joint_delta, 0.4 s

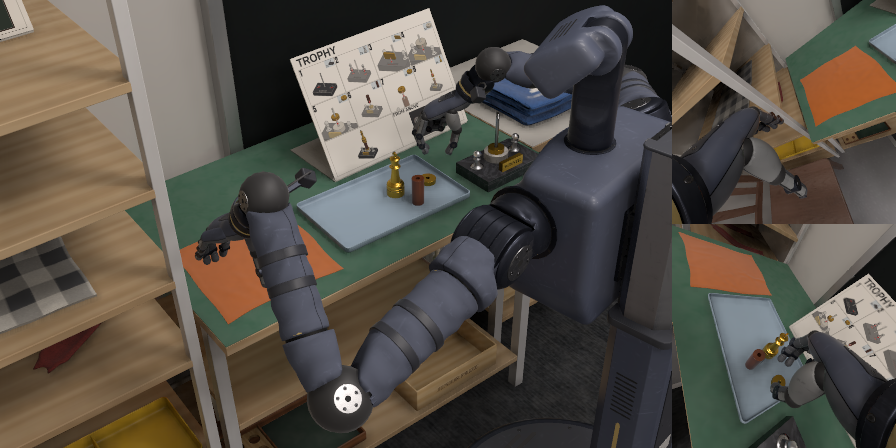R joints 63 57 -54 120 70 -71 27, 502 -173 905, -2 9 -100, 85 52 2, 35, tips 15 23 124, 23 72 125, 6 73 125, -10 40 65, -21 39 58. L joints 5 70 36 119 76 -100 17, 407 454 1009, 0 0 -100, -100 0 0, 96, tips 15 12 123, 21 -106 124, 4 -106 125, -13 -107 122, -28 -104 102. Torso joints 580. Base. Camera -546 1112 1918, 59 -55 -59, -71 -70 -6

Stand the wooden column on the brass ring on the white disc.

R511400453460455488431507t499495500i500503500m500502501r500500502l500500502 L500500500502501499502500
